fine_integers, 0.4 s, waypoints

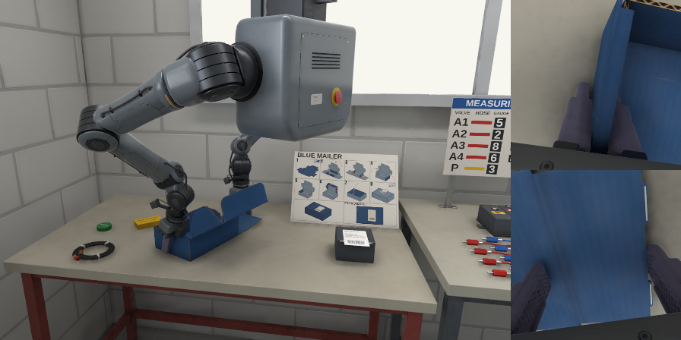R 413 -246 25, 0 3 -100, 6 -100 -3, 93. L 416 115 21, 36 2 -93, 7 -100 1, 14. Base. Camera -552 823 599, 62 -74 -26, -77 -64 0
41334,-24601,2507,-31150,-930,-23,9310,41630,11543,2058,-30822,-1091,-5692,1409,0,0,0

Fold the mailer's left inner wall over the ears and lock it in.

40707,-21717,6151,-30916,-925,-56,8996,40715,11954,81,-30562,-714,-6777,1113,-6,-2,0
